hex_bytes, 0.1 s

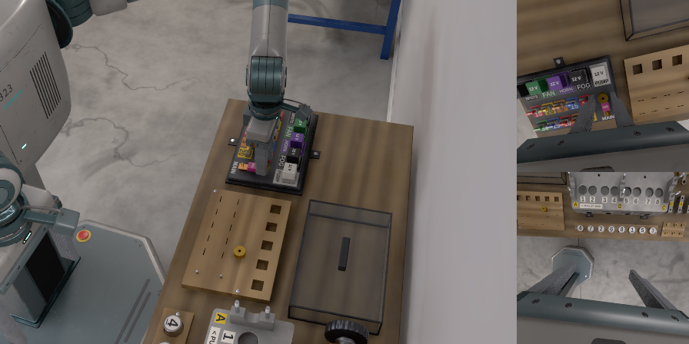R -301 769 415, 0 100 0, -32 0 -95, 128. L 16 1050 896, -1 100 0, -28 0 -96, 36. Camera 1085, 0 77 64, 100 0 0

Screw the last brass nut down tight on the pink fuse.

8008008008008008000007FD7FF7D2800800800B82
